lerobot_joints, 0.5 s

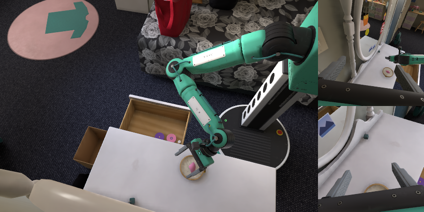R joints 9 59 -24 124 10 -95 -95, 509 -477 947, 46 -56 -69, -76 -65 3, 91. L joints 71 29 -38 123 -107 73 17, 521 -1 1347, 41 -81 -41, -90 -43 -6, 110. Torso joints 712. Camera 717 -491 1828, -45 -16 -88, -27 96 -4
{"right_j1.pos": 8.7, "right_j2.pos": 58.9, "right_j3.pos": -24.5, "right_j4.pos": 123.6, "right_j5.pos": 10.1, "right_j6.pos": -95.2, "right_j7.pos": -95.4, "right_grip.pos": 83, "left_j1.pos": 71.4, "left_j2.pos": 28.9, "left_j3.pos": -38.2, "left_j4.pos": 123.1, "left_j5.pos": -106.5, "left_j6.pos": 72.6, "left_j7.pos": 16.6, "left_grip.pos": 100, "t1.pos": 712.0}

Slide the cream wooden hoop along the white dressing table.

{"right_j1.pos": 2.8, "right_j2.pos": 53.5, "right_j3.pos": -32.6, "right_j4.pos": 112.2, "right_j5.pos": -6.1, "right_j6.pos": -79.1, "right_j7.pos": -89.0, "right_grip.pos": 83, "left_j1.pos": 71.3, "left_j2.pos": 28.9, "left_j3.pos": -38.2, "left_j4.pos": 123.1, "left_j5.pos": -106.5, "left_j6.pos": 72.6, "left_j7.pos": 16.6, "left_grip.pos": 100, "t1.pos": 712.5}
